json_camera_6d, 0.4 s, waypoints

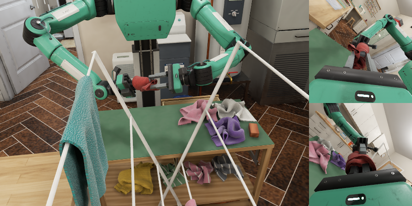R -27 -84 1032, 96 -13 -25, -28 -52 -81, 10. L -10 -87 1021, -96 12 25, -3 -94 33, 34. Base. Camera 1531, -4 -85 -53
{"right": {"position": [-0.027, -0.084, 1.032], "rotation": [0.018, -0.844, 0.536, -0.279, -0.519, -0.808], "gripper": 0.010}, "left": {"position": [-0.010, -0.087, 1.021], "rotation": [-0.274, -0.314, -0.909, -0.028, -0.942, 0.333], "gripper": 0.034}, "base": [0.000, 0.000, 0.000]}

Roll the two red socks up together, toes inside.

{"right": {"position": [-0.027, -0.085, 1.033], "rotation": [0.017, -0.843, 0.537, -0.279, -0.520, -0.807], "gripper": 0.010}, "left": {"position": [0.000, -0.088, 1.018], "rotation": [-0.274, -0.313, -0.909, -0.028, -0.943, 0.333], "gripper": 0.031}, "base": [0.000, 0.000, 0.000]}
